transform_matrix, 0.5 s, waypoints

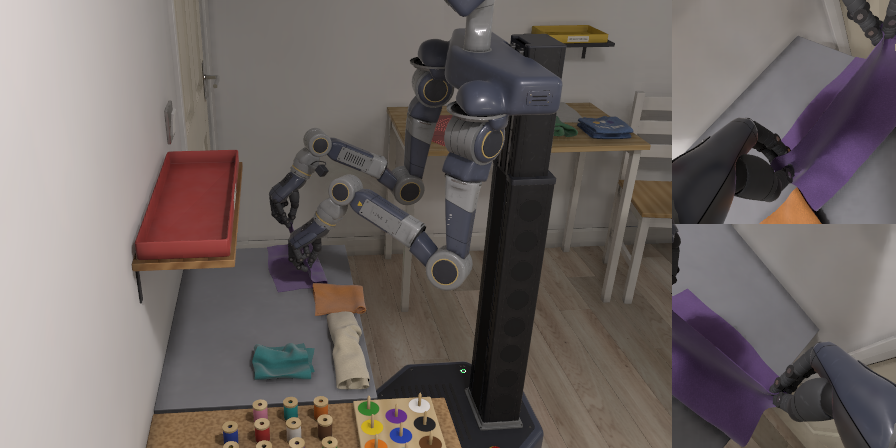R 483 -139 81, -9 -3 -100, 96 27 -9, 0, tips 15 43 124, 24 49 125, 7 50 126, -10 43 56, -22 42 51. L 439 75 62, -9 2 -100, -98 15 9, 0, tips 17 -46 122, 23 -57 125, 6 -53 124, -10 -43 56, -22 -42 51. Base. Camera 515 1616 942, -8 -89 -44, -100 9 0
right matrix: -0.275 0.957 -0.088 0.483 0.961 0.274 -0.029 -0.139 -0.004 -0.093 -0.996 0.081; gripper: 0.000; thumb: 0.015 0.043 0.124; index: 0.024 0.049 0.125; middle: 0.007 0.050 0.126; ring: -0.010 0.043 0.056; little: -0.022 0.042 0.051
left matrix: -0.153 -0.984 -0.093 0.439 -0.988 0.152 0.016 0.075 -0.002 0.094 -0.996 0.062; gripper: 0.000; thumb: 0.017 -0.046 0.122; index: 0.023 -0.057 0.125; middle: 0.006 -0.053 0.124; ring: -0.010 -0.043 0.056; little: -0.022 -0.042 0.051
base: 0.000 0.000 0.000

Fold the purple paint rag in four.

right matrix: -0.250 0.949 -0.193 0.507 0.968 0.244 -0.055 -0.137 -0.005 -0.201 -0.980 0.056; thumb: 0.018 0.065 0.115; index: 0.020 0.037 0.121; middle: 0.005 0.039 0.119; ring: -0.010 0.044 0.056; little: -0.021 0.042 0.051
left matrix: -0.158 -0.967 -0.200 0.460 -0.987 0.155 0.032 0.078 0.000 0.203 -0.979 0.048; thumb: 0.017 -0.058 0.116; index: 0.021 -0.046 0.121; middle: 0.006 -0.047 0.120; little: -0.021 -0.041 0.051
